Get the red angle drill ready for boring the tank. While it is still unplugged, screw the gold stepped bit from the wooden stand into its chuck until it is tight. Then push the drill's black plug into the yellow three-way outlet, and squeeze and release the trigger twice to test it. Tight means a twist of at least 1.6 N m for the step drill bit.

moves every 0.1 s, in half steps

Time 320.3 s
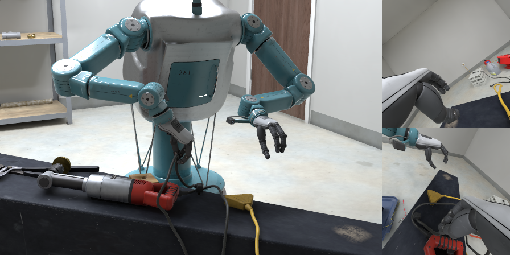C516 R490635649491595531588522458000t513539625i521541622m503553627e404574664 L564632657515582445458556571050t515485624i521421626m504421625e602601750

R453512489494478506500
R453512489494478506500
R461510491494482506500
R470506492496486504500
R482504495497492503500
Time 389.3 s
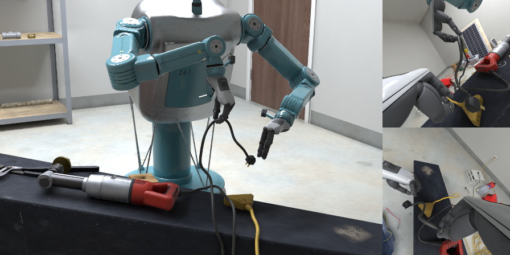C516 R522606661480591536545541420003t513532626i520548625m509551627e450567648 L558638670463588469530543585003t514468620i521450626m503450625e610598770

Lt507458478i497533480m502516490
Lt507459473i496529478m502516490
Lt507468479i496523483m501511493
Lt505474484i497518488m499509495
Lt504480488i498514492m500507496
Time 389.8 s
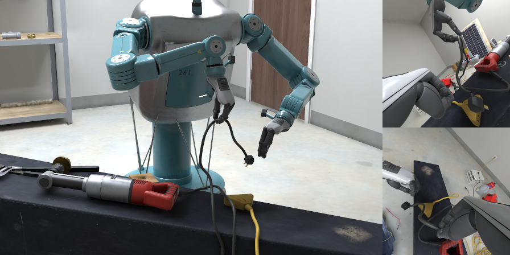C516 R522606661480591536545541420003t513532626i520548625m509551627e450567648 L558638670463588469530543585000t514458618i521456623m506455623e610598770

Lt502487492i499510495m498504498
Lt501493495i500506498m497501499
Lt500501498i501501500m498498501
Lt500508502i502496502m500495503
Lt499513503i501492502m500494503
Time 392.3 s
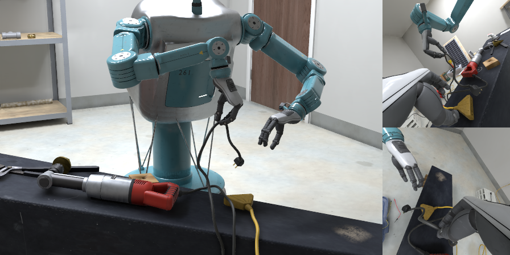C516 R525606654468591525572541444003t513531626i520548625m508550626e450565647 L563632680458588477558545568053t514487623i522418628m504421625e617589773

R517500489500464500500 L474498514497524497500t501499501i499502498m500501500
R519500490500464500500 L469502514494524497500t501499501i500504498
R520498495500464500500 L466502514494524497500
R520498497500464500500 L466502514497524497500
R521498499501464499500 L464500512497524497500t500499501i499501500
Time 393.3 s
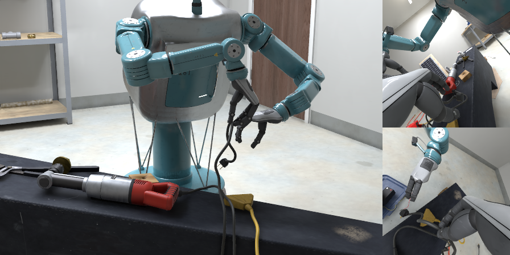C516 R534606653459591503591541494003t513531626i520549625m508550626e461564648 L546633687456589489582545536048t515485625i521422626m504422625e613593764

R515500510500474500500e518492502 L466502514497524497500
R515498510500476500500 L466502514497522497500
R514498509500478500500 L470500512497520497500
R511498509500482500500 L473500509497518497500
R507498507500490500500 L483500505499512499500
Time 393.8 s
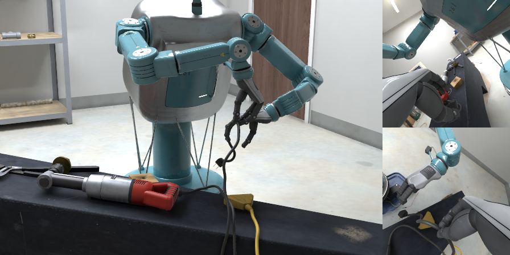C516 R538606655460591494590541514003t513531626i520549625m508550626e465563649 L538633691457590495589543517048t515485625i521422626m504422625e611595758

R503500503500496500500
hold
hold
hold
hold
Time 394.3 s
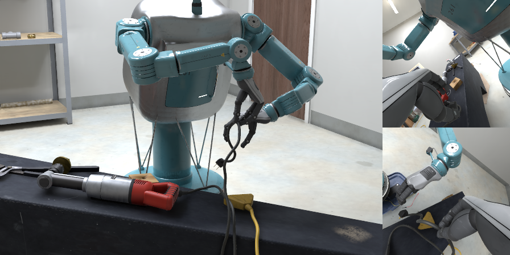C516 R538606655460591494590541514003t513531626i520549625m508550626e466563649 L538633691457590496589543516048t515485625i521422626m504422625e610595757

hold
hold
hold
hold
L497506497494504506500t500497500i500502500m500502500
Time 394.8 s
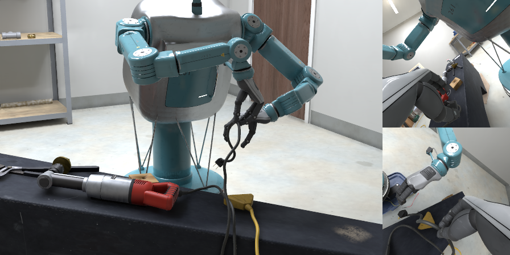C516 R538606655460591494590541514003t513531626i520549625m508550626e466563649 L538633691456590495589544516048t515485625i521422626m504422625e610595757

L493512493491508511500t501490498i500507499m500503499
L489520486488512517500t500498500i500502500m500502500
L489524483486516520500t500501500
L488524481484518521500
L488524481486516520500
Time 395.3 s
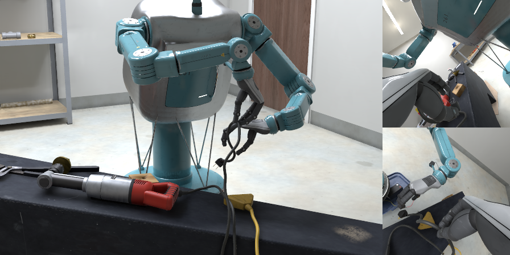C516 R538606655460591494590541514003t513531626i520549625m508550626e466563649 L534638687441581492581559499043t515482625i521425626m504424625e603601754

L486524483486516520500
L486524483486516520500
L486524486490512515500
L486520488493508510500
R501498501 L486516494
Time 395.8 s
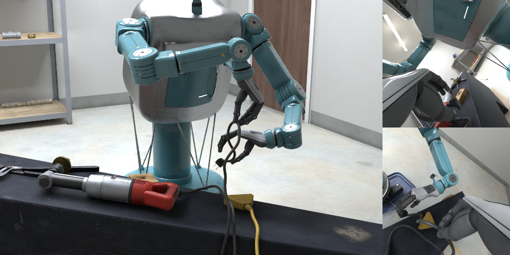C516 R538606655460591494590541514003t513531626i520549625m508550626e466563649 L530643683430571492571569484043t515482625i521425626m504424625e593606746

L485516496
L484516498500500500500
L484516498
L484516498
L484516498
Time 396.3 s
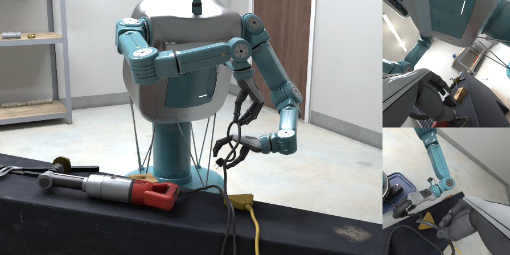C516 R538606655460591494590541514003t513531626i520549625m508550626e466563649 L526648682429570492571569484043t515482625i521425626m504424625e589607744

L487514498
L489510500
hold
L497502500
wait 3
L501498499t500495500i500506500m500505500
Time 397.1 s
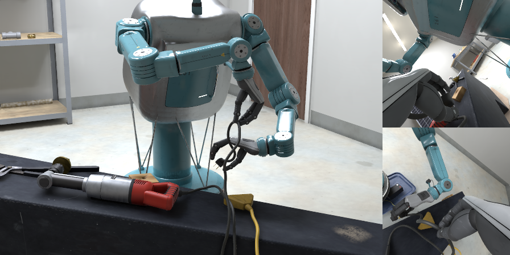C516 R538606655460591494590541514003t513531626i520549625m508550626e466563649 L524650682430571492571569484043t515482625i521425626m504424625e587608743

L504496499
L504496499t500495500i500506500m500505500
Lt500495500i500506500m500505500
Lt500495500i500506500m500505500
Lt500495500i500507500m500505500
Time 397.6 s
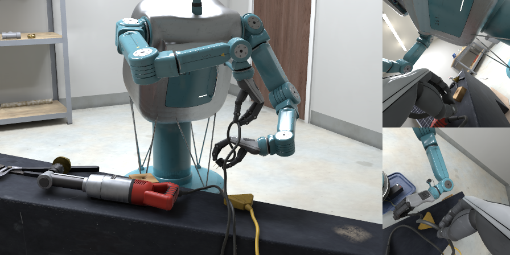C516 R538606655460591494590541514003t513531626i520549625m508550626e466563649 L525649682430571492571569484027t515475625i521434626m504432625e587608743

Lt500495500i500507500m500505500
Lt500498499i500503499m500501499
Lt501485496i500509496m501503498
Lt503473491i499516494m501507497
Lt504465486i499522491m501511496
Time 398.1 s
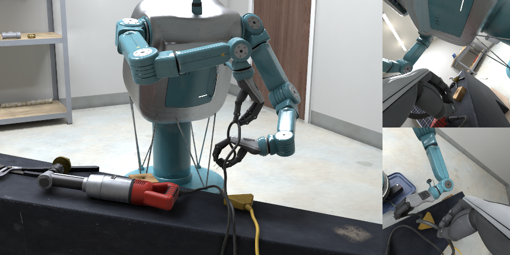C516 R538606655460591494590541514003t513531626i520549625m508550626e466563649 L525649682430571492571569484022t515473624i521437625m504435625e587608743

hold
Li499523491m500511496
hold
hold
R501500501500498500500 L503500500494498494500e513494504
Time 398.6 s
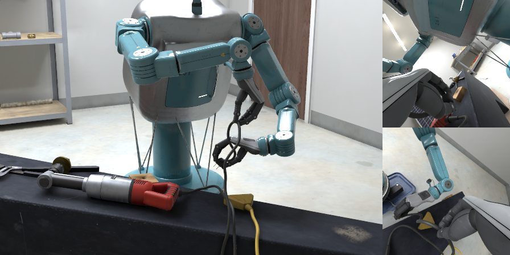C516 R538606655460591494590541514003t513531626i520549625m508550626e466563649 L525649682430571492571569484021t515472624i521437626m504435625e587608743

R504502501 L504502501487496490500e521494513
R507506502500496500500 L504502504483496486500
R507508502 L504502504483496486500
R507506502500496500500 L506502506482494484500
R507506502500496500500 L506502506480492483500
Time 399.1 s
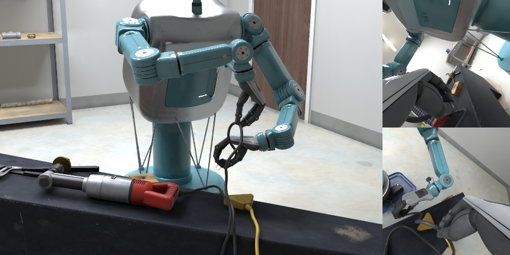C516 R540607655460591493590541517003t513531626i520548625m508550626e467563650 L526650682439577479579557479021t517472624i521437626m504436625e592607748

R507508502500496500500 L507504504478492483500
R507510502500496500500 L508504506478492483500
R508512503500494500500 L508504506479490484500
R510512504500494500500 L508504506478488486500
R511512503500494500500 L508504506478486486500t499467486i499524490m500508496
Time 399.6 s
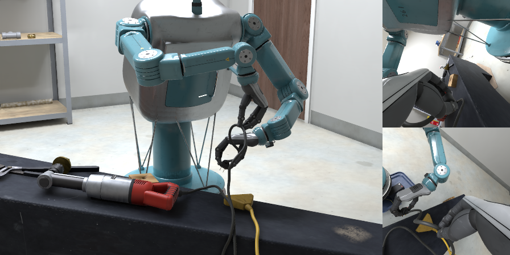C516 R542610656460591491589541521003t513531626i520548625m508550626e469564651 L529651683453579460588541477020t519472624i520437626m504437625e597607757

R510512502500496500500 L510504507478484486500
R510512502500496500500 L510506507476484487500
R511512503500494500500 L510506507478484488500t497467487i505525490m501506498
R511512503500494500500 L508506506478484491500
R510512504499494499500 L508506506479484490500
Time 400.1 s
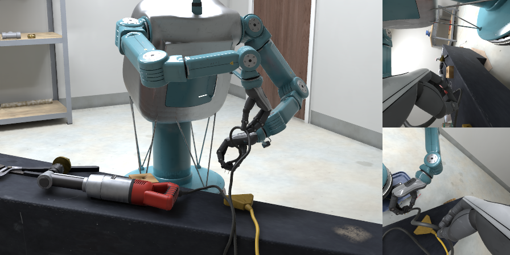C516 R544612656460591490588541525003t513531626i520548625m508550627e472565652 L531653684468574441595528483021t519473624i525437626m504437624e600607769

R507508502 L504504504486488494500t497469487i493514495m501514495
Li494505499m501521492
R500500500500500500500 Li495507498m501522491
L501498499i497510495m502524490
hold
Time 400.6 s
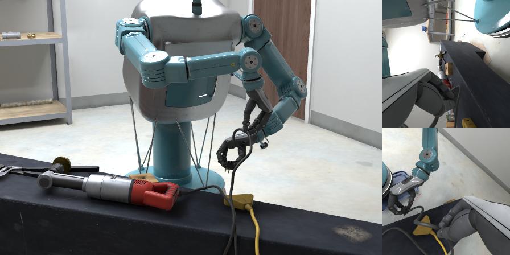C516 R545614656461591489587541526003t513531626i520548625m508550627e473566652 L532654684474570433596524487010t514465623i522449623m501432626e599608772

hold
Lt503472487i499511495
Lt502481493i500507497m503516494
Lt500495499i500502499m501504499
Lt499501500i499499500m500499500
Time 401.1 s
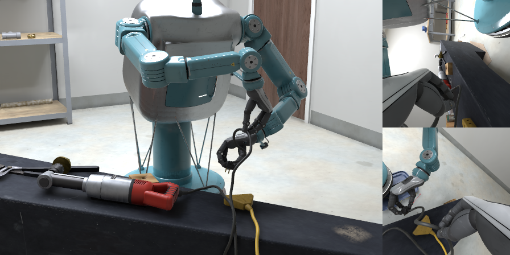C516 R545613656461591489587541526003t513531626i520548625m508550627e473566652 L533654684474570433596524487011t514466624i522449623m502432627e600608772

Lt499501500i499498500m499498500
Lt499501499i500498500m500498500
Lt499501499i500498500m500498499
Lt500507500i500489501m501495499
Lt501512501i500482502m501491499
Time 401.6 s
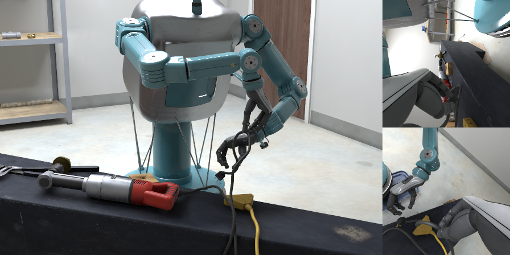C516 R545614656461591488588541526003t513531626i520549625m508549626e473566652 L533653684474570433596523487020t513470623i521443624m502428626e600608772

Lt501513501i500481502m502492499
Lt501509501i500487501m502496500
Lt501505500i500493500m501501500
hold
hold
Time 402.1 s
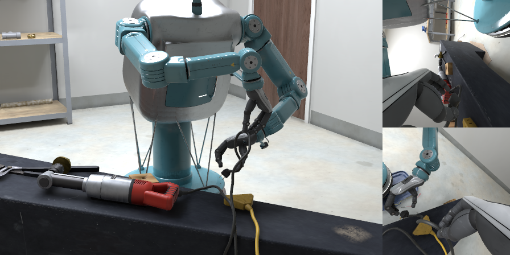C516 R545614656461591489588541526003t513531626i520549625m508549626e473566652 L533653684474570433596523487045t515483624i521423625m504422626e600607772

hold
hold
hold
hold
hold
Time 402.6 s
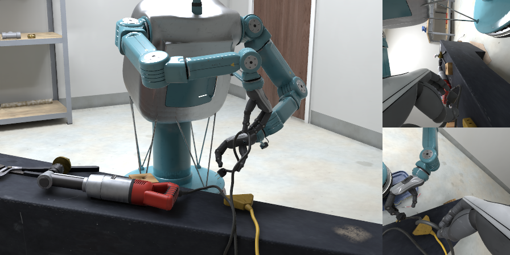C516 R545614656461591489588541526003t513531626i520549625m508549626e473566652 L533653684474570433596523487046t515483624i521423625m504422626e600608772

hold
hold
hold
hold
hold
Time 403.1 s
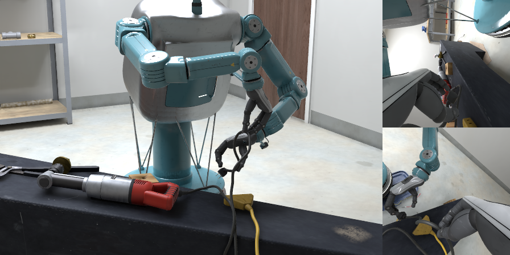C516 R545614656461591489588541526003t513531626i520549625m508549626e473566652 L533653684474570433596523487046t515483624i521423625m504422626e600608772

hold
hold
hold
hold
hold
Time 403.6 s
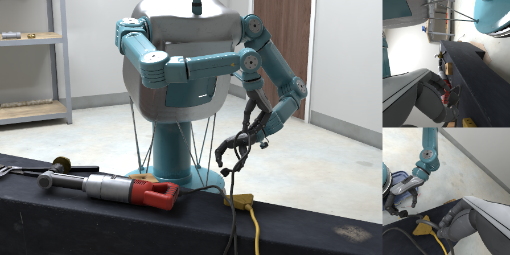C516 R545614656461591489588541526003t513531626i520549625m508549626e473566652 L533653684474570433596523487046t515483624i521423625m504422626e600608772

L500500497506504503500
L499500496511508509500
L500500494518510513500
L502500493521512516500e499498465
L502500490522514517500
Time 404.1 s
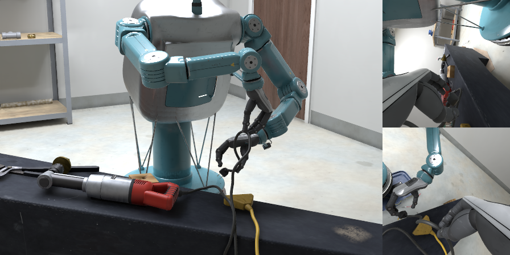C516 R545614656461591488588541526003t513531626i520549625m508549626e473566652 L532654683464574443593533484046t515483624i521423625m504422626e599607767

L500502492524514516500
L499500493524514516500
L499500493522514517500
L499502490522514517500
L499502490524514516500
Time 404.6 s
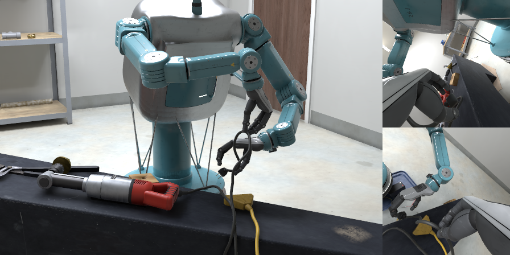C516 R545614656461591488588541526003t513531626i520549625m508549626e473566652 L531654682446577465584551481046t515483624i521423625m504422626e595608756

L497502491521512516500
L496504493518510513500
L494508494515508510500
L492510494514508509500
L492510494513508507500
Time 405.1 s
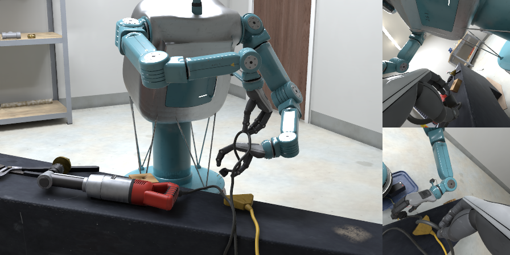C516 R545614656461591488588541526003t513531626i520549625m508549626e473566652 L530655681435574483576563483046t515483624i521423625m504422626e589608745

L492508494511506509500
L493508496510506507500
L496506496507504504500
L497502497504502501500
hold
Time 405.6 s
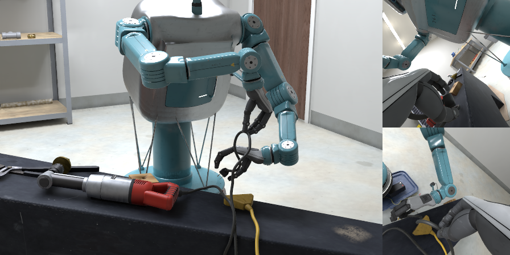C516 R545614656461591489588541526003t513531626i520549625m508549626e473566652 L528657680430571491571568485046t515483624i521423625m504422626e583607738

L500500500
hold
hold
hold
L501502499494510503500t500494500i500505500m500506499
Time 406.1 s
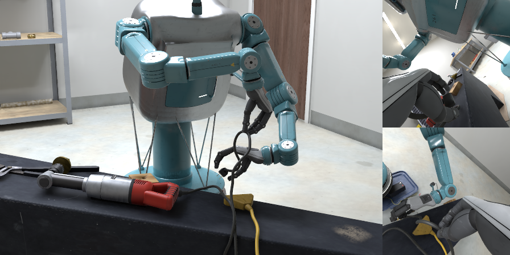C516 R545614656461591489588541526003t513531626i520549625m508549626e473566652 L528657680430571492572568485046t515483624i521423625m504422626e583607738

L503504497490518504500t500489500i500510500m500511499
L500502497494514503500t500488500i500512500m500512500
L500500500497506500500t500495500i500503500m501501500
Lt502477493i499514496m501507498
Lt505459480i499527489m501514494
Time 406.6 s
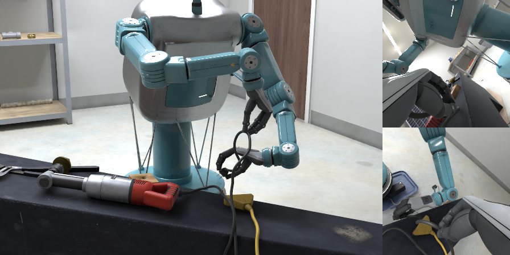C516 R545614656461591489588541526003t513531626i520549625m508549626e473566652 L528657680428570494569568475023t515471624i521433625m504432625e580605732

Lt508450469i499536482m500519492
Lt507452470
Lt507451469i498537481m501521491
Lt507454472i499536482m501519492
Lt506458476i499532486m501517493
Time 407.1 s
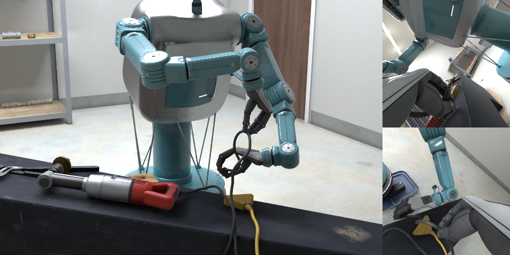C516 R545614656461591489588541526003t513531626i520549625m508549626e473566652 L528657680428570494569568475020t516469624i521434625m504434625e580605733

Lt504463481i499527489m500514494
Lt503469486i499522492m501512496
Lt502476491i500518494m501509497
Lt501482494i501514496m501507498
Lt500484495i500512496m500507498
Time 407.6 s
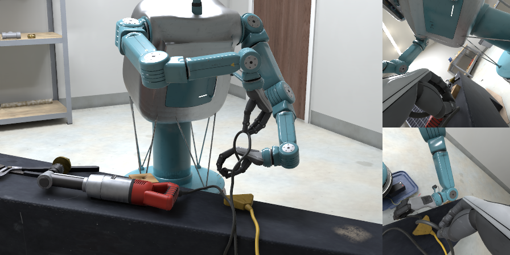C516 R545614656461591489588541526003t513531626i520549625m508549626e473566652 L528657680429570494569568475021t515470624i521434625m505433625e580605733

Lt500484495i499513496
Lt503470488i499521492m500511496
Lt506454474i499532485m501517492
Lt508449468i498535482m501519491
Lt508448467i499537481m501521491
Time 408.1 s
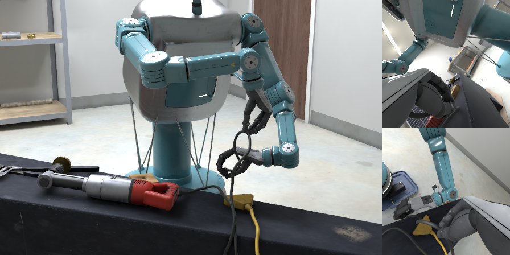C516 R545614656461591489588541526003t513531626i520549625m508549626e473566652 L528657680429570494569568475020t515470624i521435625m505434625e580605733

hold
Lt508450469i498536482m500520491
Lt507453473i499532485m499518492
Lt506458478i499528487m499516493
Lt505464484i499523491m499513495
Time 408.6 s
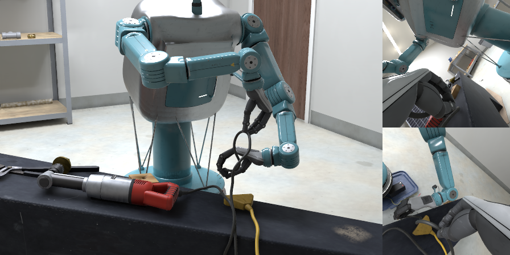C516 R545614656461591489588541526003t513531626i520549625m508549626e473566652 L528657680429570494569568475020t515470624i520435625m505435625e580605733

Lt504470488i500520493m500511496
Lt503472489i500518493m500510496
R501500501t505535486 Lt503476492i498515495m500509497
Rt504525491i500492496m496496496 Lt503475491i499516495
Rt503506497i501510501m497509499 Lt504468487i499520493m501511496
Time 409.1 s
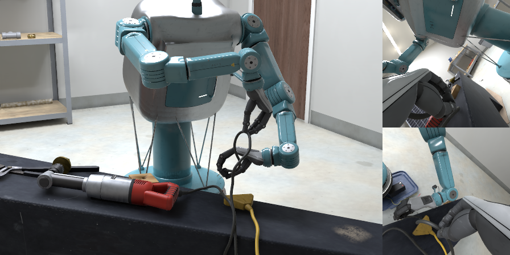C516 R546614656461591489588541526003t513531626i520549625m508549626e473566652 L528657680429570494569568475021t515471624i521435625m504435625e580605733

Rt502492498i501520500m498520499 Lt504464484i499523491m501512495
Rt502488499i501521500m499521500 Lt505460481i499526489m500514494
Rm499514500 Lt505459479i499527488
Rt500495500i500505500m499505500 Lm500515493
Lt504460480i497526489m501514494
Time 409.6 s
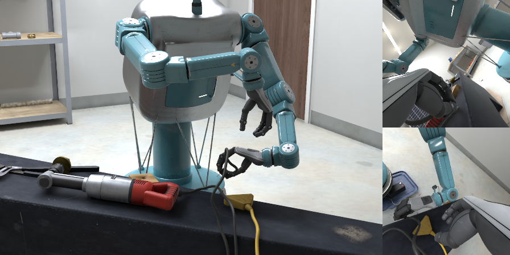C516 R546614656461591489588541526034t515522624i521572625m504572625e473566652 L528657680429570495569568475020t516471624i523436625m504435625e580604732

Lt504461481i498525489
Lt504463483i500525490m501512495
Lt502464484i501524490
Lt501466485i499523491m500510495
Lt501467486i501522492m501510496
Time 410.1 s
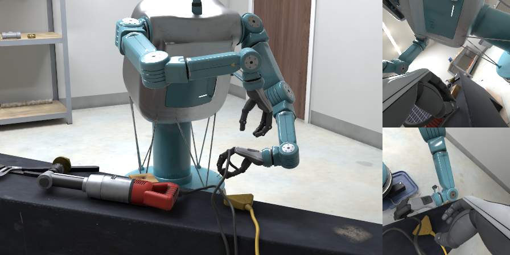C516 R546614656461591489588541526035t515522624i521571625m504572625e473566652 L528657680429570495569568475020t517471624i519435625m504436625e580604732

Lt500468487m501509496
Li500521492
Lt500469487
hold
hold
Lt500466485i500523491m500511495
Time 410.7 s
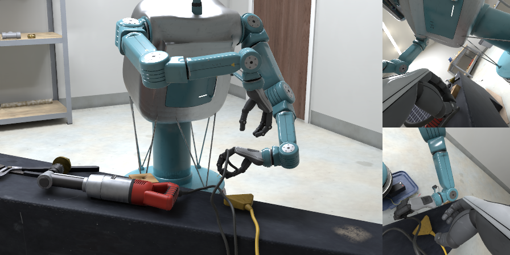C516 R546614656461591489588541526035t515522624i521571625m504572625e473566652 L528657680429570495569568475020t516471624i520435625m504436625e580604732

Lt500465484
hold
hold
R484496521503510492500
R470494541506522483500t501515497i500491498m500496499
